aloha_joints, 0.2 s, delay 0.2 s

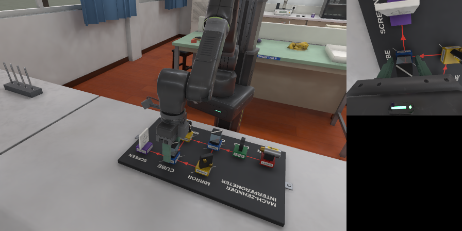R joints -18 48 77 0 54 96, 606 111 44, 0 0 -100, -98 -22 0, 54. Torso joints 417. Camera 1005 408 486, -68 -50 -53, -61 79 3
[-0.317, 0.845, 1.350, 0.003, 0.942, 1.667, 0.49, 0.417]

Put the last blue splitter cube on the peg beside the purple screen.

[-0.324, 0.726, 1.288, 0.003, 1.123, 1.675, 0.49, 0.417]
